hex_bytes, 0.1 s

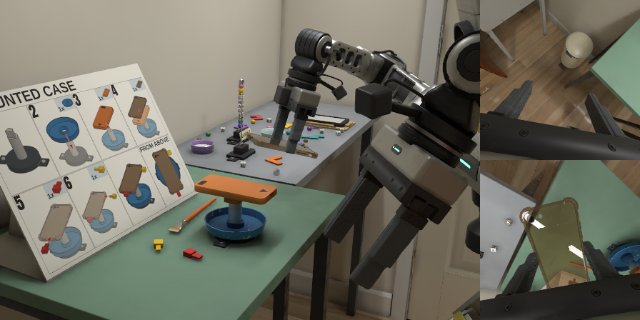R 97 354 1170, -26 96 -10, 30 -1 -95, 70. L 113 265 513, -53 85 -7, -13 0 99, 82. Base. Camera 1265, 1 32 95, 100 -2 0

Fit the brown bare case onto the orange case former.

8638B67847C17A968F73B800800800800800800402800800800
